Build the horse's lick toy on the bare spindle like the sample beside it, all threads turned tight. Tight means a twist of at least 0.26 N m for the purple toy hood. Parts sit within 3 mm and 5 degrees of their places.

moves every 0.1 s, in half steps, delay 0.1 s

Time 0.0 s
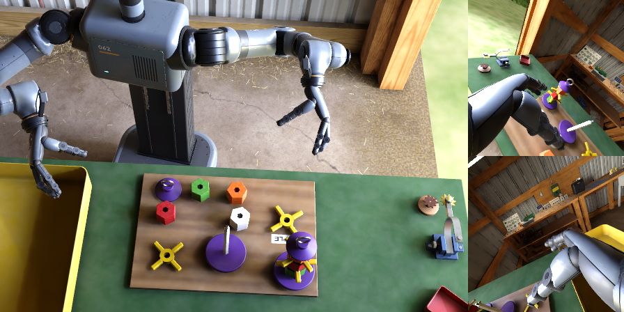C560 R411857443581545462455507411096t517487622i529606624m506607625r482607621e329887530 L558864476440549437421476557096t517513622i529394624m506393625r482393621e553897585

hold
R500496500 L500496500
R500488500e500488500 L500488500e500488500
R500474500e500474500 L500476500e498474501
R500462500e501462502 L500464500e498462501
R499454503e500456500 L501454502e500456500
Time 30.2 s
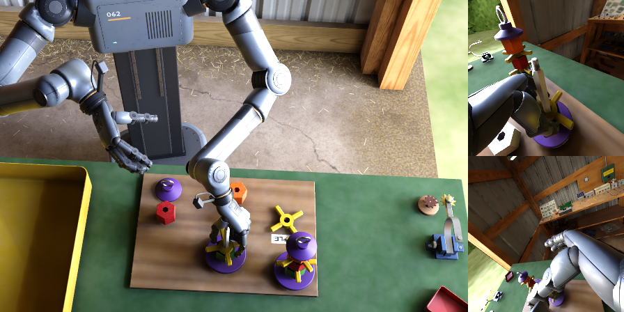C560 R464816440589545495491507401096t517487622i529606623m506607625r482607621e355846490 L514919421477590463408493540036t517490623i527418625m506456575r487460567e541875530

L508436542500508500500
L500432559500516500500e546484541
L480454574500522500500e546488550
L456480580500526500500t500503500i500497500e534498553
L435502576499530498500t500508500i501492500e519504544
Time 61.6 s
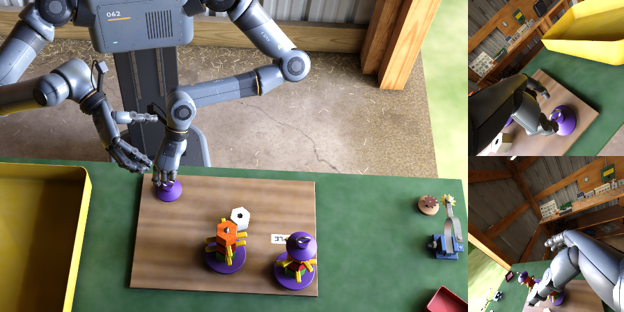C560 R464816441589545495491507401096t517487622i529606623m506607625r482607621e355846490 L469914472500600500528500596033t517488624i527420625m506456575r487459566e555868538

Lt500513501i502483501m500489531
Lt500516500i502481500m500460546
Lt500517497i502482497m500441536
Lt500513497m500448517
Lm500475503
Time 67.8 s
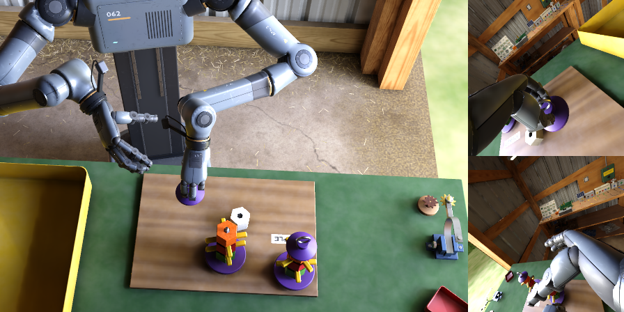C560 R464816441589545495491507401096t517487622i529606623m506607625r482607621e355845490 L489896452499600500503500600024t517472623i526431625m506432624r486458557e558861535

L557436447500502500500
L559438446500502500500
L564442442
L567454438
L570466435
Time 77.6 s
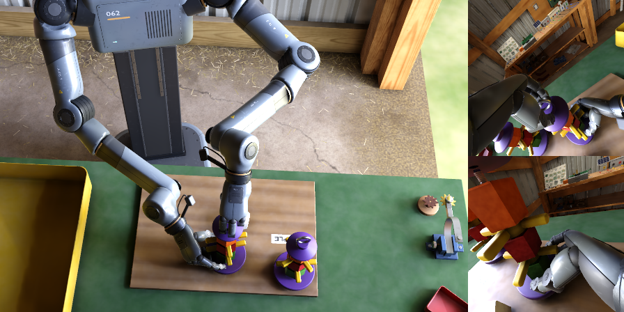C560 R505930418579561506502508400039t521508624i527585625m506544572r487540563e404880501 L514880420500600500504500600024t517472623i526431624m506432624r486458557e558847523

R496518500t496498500i500502500m500500497r500500497 L500518496
Rt496496500i500503500m500500497r500501498 L500518496
Rt496494500i500503500m500500499
Ri500504500m500500501r500501501 Lt503487497
Rt496494499m500500503r500500502
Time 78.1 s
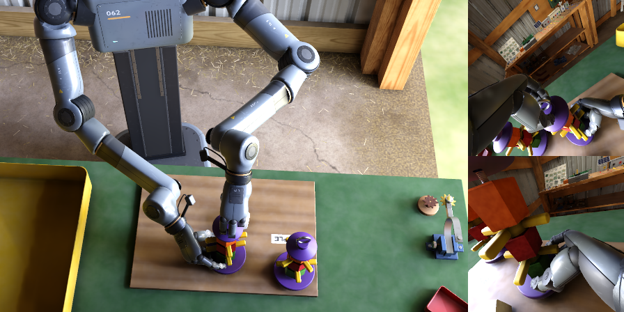C560 R505930418579561506502507400040t521508624i527586625m506544567r487541560e404880501 L514881420500600499504501600024t516472623i525432624m506432624r486458557e558848523

Rm500500503r500499503
Ri500504500m500500503r500499503 L500512496
L501506497
Rm500500502r500500502 L501500497
Rt497498500 L500496496
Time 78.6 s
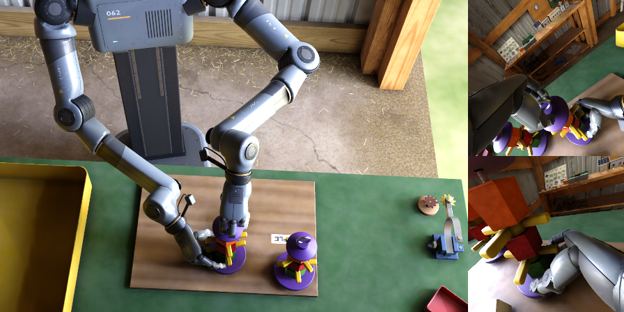C560 R505930418579562506502507400044t520504624i527586625m506544571r487540563e404880501 L514880420500600499504501600024t517473623i525432624m506432624r486458557e558847523

Ri501505500 L500492496
R497518499m500500501r500500501 L499496498
L499500498502498499500
L501504497
R497518497 L502510495500500500500
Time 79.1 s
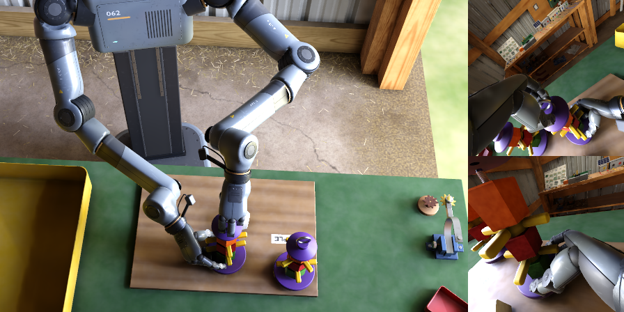C560 R505930418579561506502507400045t520504624i527587626m506544573r487540565e404880501 L513879421500600500503500600025t517473623i525431624m506432624r486458557e557847522

L502516495
L503518497
Rt497498500 L501516497
hold
hold
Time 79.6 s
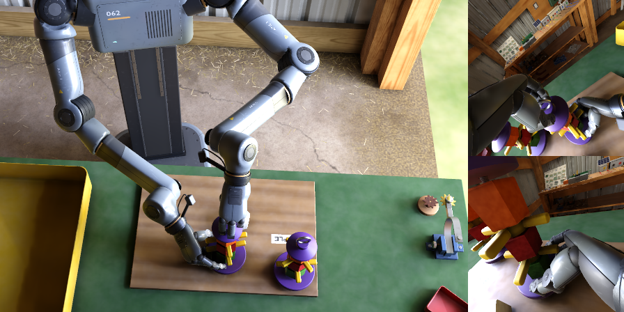C560 R505930418579561506502507400045t520503624i527587626m506544573r487540565e404880501 L513882420500600500503500600024t517473623i525431624m506432624r486458557e557848523

L499504498
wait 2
L503504497500508500500t501486497
L505504496500516500500
L506504498500532500500
L503504497500548500500
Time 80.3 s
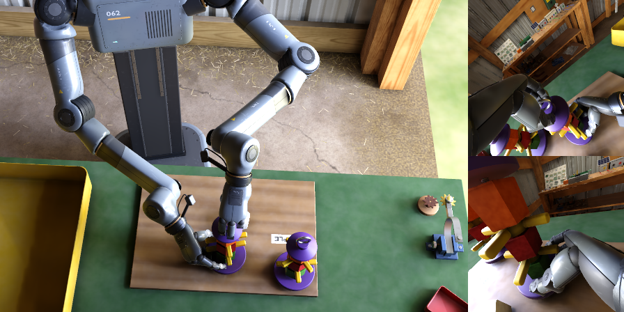C560 R505930418579561506502507400046t520503624i527587626m506544573r487540565e404880501 L514882420500600499509501600024t518472623i526431625m506432624r486458557e558848523

L503504497502562499500
L505506496502570499500
L505506496500574500500
L503506497500574500500t500490497i500508498m500505498
L503506497500556500500t500496499i500503499m500502499
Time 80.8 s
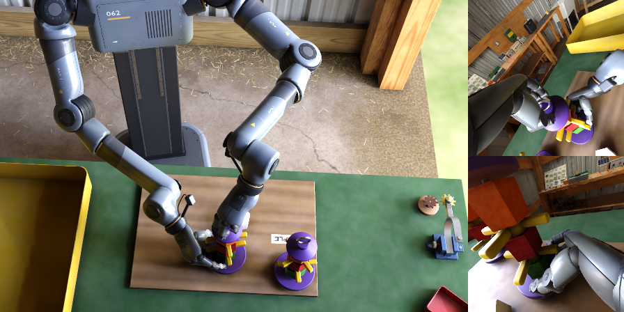C560 R505930418579561506502507400046t520503624i527587626m506544573r487540565e404880501 L514882420500600500561500579024t518472623i526431625m506432624r486458557e558844521

L503506497500532500500t500501500i500499500m500499500
L503504497500514500500t500501500
Lt500502500i500498500m500498500
Lt500502500i500498500m500498500
Lt500506500i500495500m500495500r500500501
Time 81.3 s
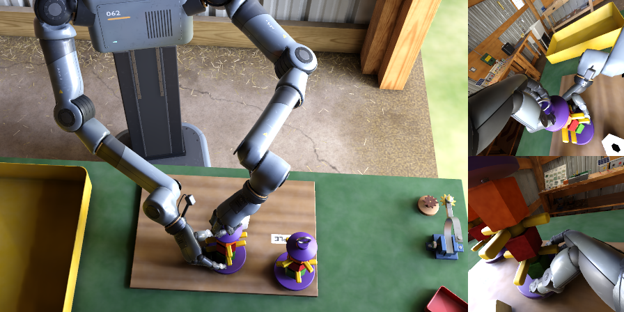C560 R505930418579561506502507400046t520503624i527587626m506544573r487540565e404880501 L514883420500600500581500559029t518474623i526428625m506430624r486458557e555843517

Lt500512500i501490500m500489500r500501505
Lt499516500i501486500m500485500
L502504495t499518500i502484500m500482500r500501505
L503504492t500519500i502484500m500482500r500501505
Lt500515500i501488500
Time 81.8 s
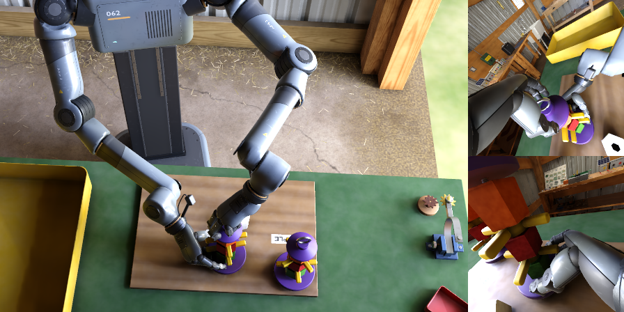C560 R505930418579561506502507400046t520503624i527587626m506544573r487540565e404880501 L514883420500600500581500559065t517493624i527411625m506411624r487459563e555843517

Lr500501503
Lm500498500
Lr500500501
hold
Lt500501500i500498500m500499500r500500502
Lt500504500i500496500m500497501r501502517
Lt500506499i501494499m500494501r499482544
Lt500506498i501495498m500493500r497451552
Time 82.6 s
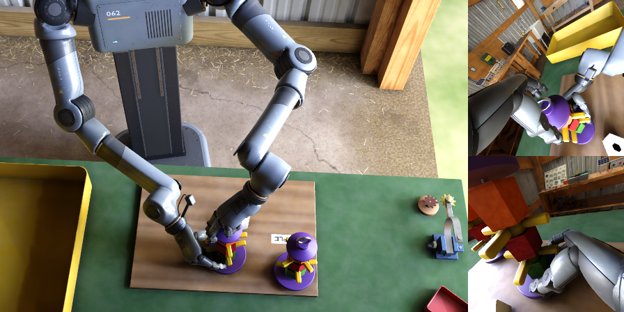C560 R505930418579561506502507400046t520503624i527587626m506544573r487540565e404880501 L514883420500600500581500559090t517507623i529399625m506400624r487461571e554843517

Lr495435535
Lr496455512
Lr498476499
Lm500499500r499490498
hold
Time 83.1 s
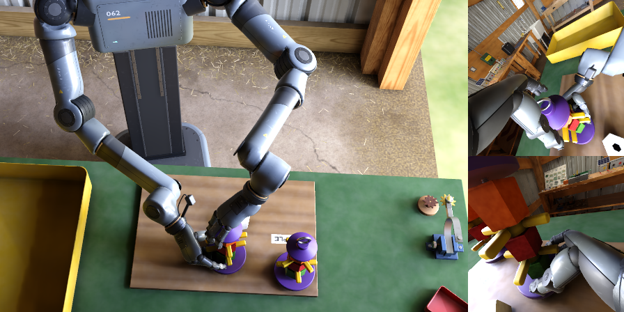C560 R505930418579561506502507400046t520503624i527587626m506544573r487540565e404880501 L514883420500600500581500559096t516512621i529398625m506394625r483400622e554843517

hold
Lr500499500
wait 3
L503510488498488505500
L505518476495476509500
L510520467493470509500
